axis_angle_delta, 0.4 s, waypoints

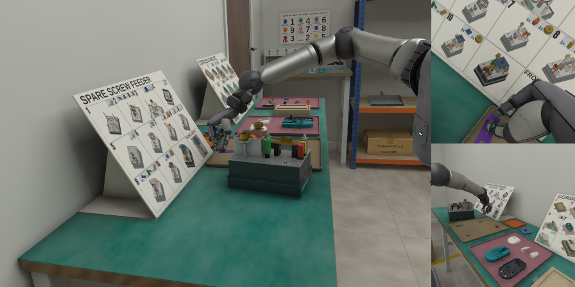R 567 -214 57, -8 34 -94, 100 7 -6, 1, tips 13 28 105, 14 46 106, 5 36 58, -8 35 51. Base. Camera 311 701 369, 27 -91 -30, -96 -26 -6

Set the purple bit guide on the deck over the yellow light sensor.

position: -3.4 1.7 10.0; rotation: 0.03 0.00 1.00 23.0; gripper: 0.0; thumb: 0.0 0.5 -0.2; index: 0.0 -0.6 -0.2; middle: 0.0 0.0 0.0; ring: 0.0 0.0 0.0
base: 0.0 0.0 0.0
